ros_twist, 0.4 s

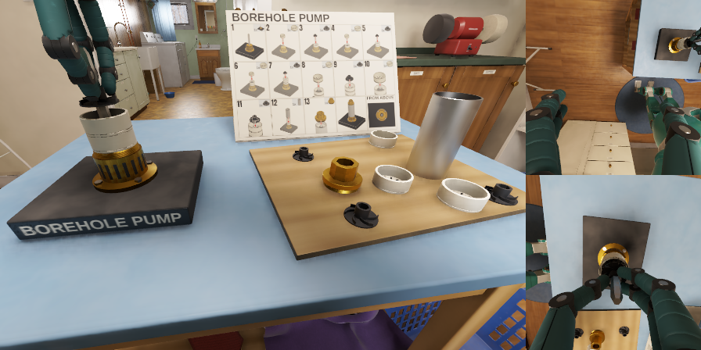R 496 149 163, 2 3 -100, 99 16 2, 9, tips 0 -13 145, 12 13 146, -12 11 146. L 342 508 492, 0 0 -100, 0 -100 0, 126, tips 0 75 145, 12 -74 147, -12 -74 147. Base. Head -8 31. Camera 189 -12 207, 85 -11 -52, -13 -99 0

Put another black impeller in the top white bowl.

right_twist: {linear: {x: -0.001, y: 0.000, z: -0.037}, angular: {x: 0.00, y: 0.00, z: 0.00}}
right_gripper: {position: 0.000}
right_thumb: {thumb_x: 0.000, thumb_y: 0.000, thumb_z: 0.000}
right_index: {index_x: 0.000, index_y: -0.003, index_z: -0.002}
right_middle: {middle_x: 0.000, middle_y: 0.000, middle_z: 0.000}
left_twist: {linear: {x: 0.000, y: 0.000, z: 0.000}, angular: {x: 0.00, y: 0.00, z: 0.00}}
left_gripper: {position: 0.126}
left_thumb: {thumb_x: 0.000, thumb_y: 0.000, thumb_z: 0.000}
left_index: {index_x: 0.000, index_y: 0.000, index_z: 0.000}
left_middle: {middle_x: 0.000, middle_y: 0.000, middle_z: 0.000}
cmd_vel: {linear: {x: 0.000, y: 0.000}, angular: {z: 0.000}}
head: {pan: 0.00, tilt: 0.00}
